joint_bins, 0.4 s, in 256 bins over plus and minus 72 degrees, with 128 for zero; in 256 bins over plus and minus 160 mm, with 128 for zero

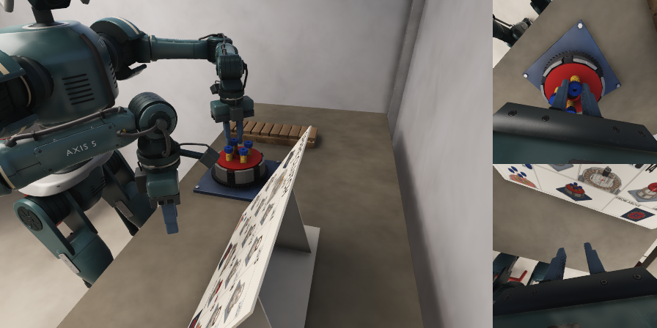R joints 83 55 -80 106 88 -96 21, 448 -257 137, -1 0 -100, 49 -87 0, 35. L joints 83 35 -84 104 85 -93 -164, 444 122 113, 0 0 -100, 79 62 0, 23. Torso joints 422. Base. Camera 723 -651 531, -26 81 -52, 96 28 -3

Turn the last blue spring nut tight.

128 128 128 128 128 128 128 81 129 128 127 128 128 128 136 0 128 128 128 128
